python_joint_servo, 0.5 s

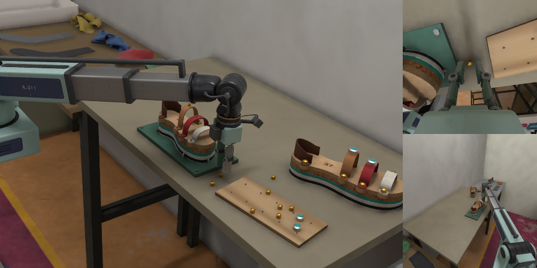R joints 54 99 150 150 0 -99 -44, 489 -609 41, 0 0 -100, -17 -98 0, 25. Torso joints 701. Base. Camera -331 -1505 795, 56 68 -48, 80 -60 7
arm.servo_j([0.946, 1.721, 0.150, 0.150, -0.003, -1.722, -0.772])
arm.gripper.move(0.025)
torso.move(0.701)
base.move(0.000, 0.000, 0.000)

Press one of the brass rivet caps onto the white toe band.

arm.servo_j([0.946, 1.693, 0.148, 0.148, -0.003, -1.694, -0.772])
